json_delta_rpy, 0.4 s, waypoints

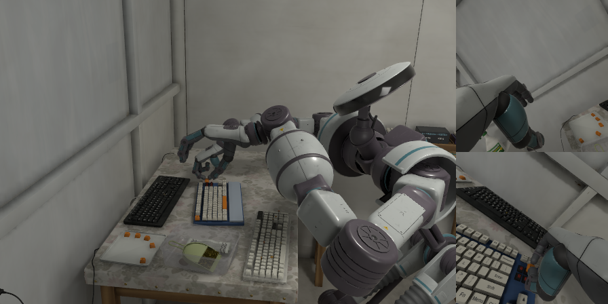R 519 -652 48, 0 1 -100, 93 -36 0, 1, tips 24 41 134, 27 70 136, 9 55 79. L 677 -2 384, 49 -19 -85, -80 30 -52, 77, tips 21 -9 153, 30 -107 154, 6 -107 154. Base. Camera 925 1209 873, -25 -91 -34, -97 26 1

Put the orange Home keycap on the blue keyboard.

{"right": {"position": {"x": -0.1, "y": -1.4, "z": -11.4}, "rotation": {"roll": -0.1, "pitch": 0.0, "yaw": 0.0}, "grip": 0.00, "thumb": {"thumb_x": 0.9, "thumb_y": 5.8, "thumb_z": -2.4}, "index": {"index_x": 0.7, "index_y": -4.8, "index_z": -2.0}, "middle": {"middle_x": 0.0, "middle_y": 0.1, "middle_z": 0.0}}, "left": {"position": {"x": 0.1, "y": 0.0, "z": -0.2}, "rotation": {"roll": 0.1, "pitch": 0.6, "yaw": 0.2}, "thumb": {"thumb_x": 0.3, "thumb_y": 0.3, "thumb_z": -0.1}, "index": {"index_x": 0.0, "index_y": -0.2, "index_z": -0.3}, "middle": {"middle_x": 0.1, "middle_y": -0.2, "middle_z": -0.2}}, "base": {"forward": 0.0, "left": -0.2, "turn_left": 0.0}}
